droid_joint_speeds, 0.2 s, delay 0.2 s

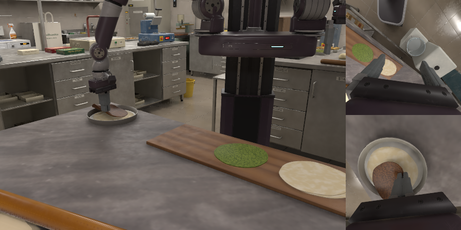R joints 66 55 26 77 -4 24 58, 223 -574 51, -4 2 -100, 86 -51 -5, 4. L joints 9 9 9 129 0 33 -9, 341 234 302, 0 0 -100, 0 100 0, 94. Torso joints 872. Base. Camera 1292 -108 408, -93 -17 -32, -18 98 -1

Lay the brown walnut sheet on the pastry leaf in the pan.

[-0.03, 0.17, -0.05, -0.16, 0.01, 0.04, 0.02, 1.00, 0.00, 0.00, 0.00, 0.00, 0.00, 0.00, 0.00, 0.00, 0.000, 0.000, 0.000, 0.00]
